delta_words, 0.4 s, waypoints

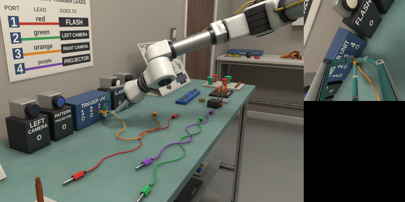R -175 327 985, -71 59 38, 51 81 -28, 9, tips 0 -8 196, 9 7 199, -9 8 199. Base. Camera 371, 0 28 96, 100 0 0

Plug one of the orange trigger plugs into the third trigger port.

R left 15 away 9 tipaway 0 open 30t500525490i465478480m536476479 B500500500
